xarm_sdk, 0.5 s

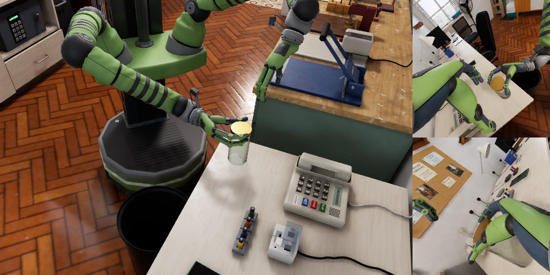R 754 124 889, 46 89 0, 89 -46 0, 78, tips 15 -7 144, 23 86 144, 5 86 144. L 741 206 1016, 0 0 -100, -54 84 0, 97, tips 15 15 143, 23 -96 144, 6 -97 144. Camera 1476 -348 1621, -67 31 -68, 39 92 4
right.set_servo_cartesian([753.9, 124.1, 889.5, 123.4, -89.7, 119.4])
right.set_gripper_position(561)
right.move_thumb(15.0, -7.3, 144.0)
right.move_index(23.2, 85.5, 143.6)
right.move_middle(5.3, 85.8, 143.8)
left.set_servo_cartesian([741.3, 206.0, 1016.1, -179.7, 0.0, -147.6])
left.set_gripper_position(696)
left.move_thumb(15.2, 15.1, 143.1)
left.move_index(23.5, -96.1, 144.0)
left.move_middle(6.0, -97.0, 144.1)

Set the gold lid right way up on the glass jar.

right.set_servo_cartesian([754.1, 123.7, 905.8, 126.9, -74.1, 115.9])
right.set_gripper_position(453)
right.move_thumb(15.2, 2.3, 146.5)
right.move_index(22.3, 76.7, 142.6)
right.move_middle(5.6, 80.4, 142.7)
left.set_servo_cartesian([741.1, 209.6, 1018.5, -179.8, 0.0, -132.6])
left.set_gripper_position(698)
left.move_thumb(15.0, 15.2, 143.0)
left.move_index(23.5, -96.3, 144.0)
left.move_middle(6.0, -97.4, 144.0)
